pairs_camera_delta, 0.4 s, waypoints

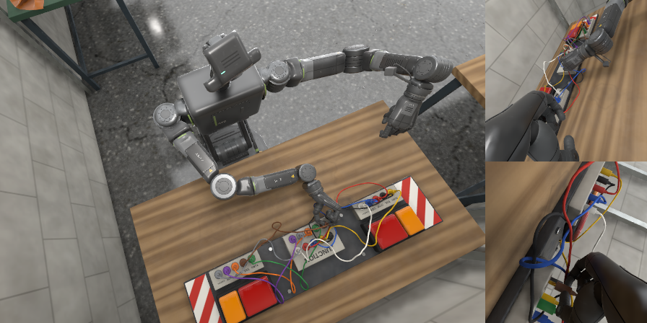R 317 248 831, -10 100 0, 99 10 -6, 2, tips 18 34 106, 18 56 108, 7 46 62, -10 44 55, -22 42 50. L 506 -120 799, 3 31 95, 37 -89 28, 15, tips 17 -25 106, 17 -68 108, 6 -43 75, -10 -40 66, -21 -39 60. Base. Camera 1781, -4 -31 -95

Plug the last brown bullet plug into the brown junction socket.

R: position x=+1 y=+2 z=+6 rotation rx=+0.0 ry=-0.1 rz=+0.0 grip=-2 thumb thumb_x=+2 thumb_y=+17 thumb_z=-9 index index_x=+4 index_y=-16 index_z=-10 middle middle_x=+0 middle_y=-1 middle_z=+1 ring ring_x=+0 ring_y=+1 ring_z=-1 little little_x=+1 little_y=+0 little_z=+0 | L: position x=+0 y=+0 z=+0 grip=+1 thumb thumb_x=+0 thumb_y=-1 thumb_z=+0 index index_x=+0 index_y=+0 index_z=+0 middle middle_x=+0 middle_y=+0 middle_z=+0 ring ring_x=+0 ring_y=+0 ring_z=+0 little little_x=+0 little_y=+1 little_z=+0 | base forward=+0 left=+0 turn_left=+0.0
